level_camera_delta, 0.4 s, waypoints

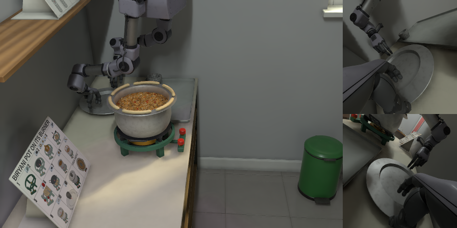R -361 1063 2185, -1 100 -4, -36 -4 -93, 60, tips 15 9 124, 24 84 126, 5 85 126, -11 40 66, -27 37 59. L -462 1063 1925, 2 100 5, -36 5 -93, 60, tips 15 -10 124, 24 -84 126, 5 -85 126, -11 -40 66, -27 -38 59. Base. Camera 1122, -2 51 86, 100 4 0

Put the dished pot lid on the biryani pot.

R501526499500501500501t500500500i500500500m500500500r500500499l500500499 L500526498499500500501t500500500i500500500m500500500r500500500l500500500 B500500500
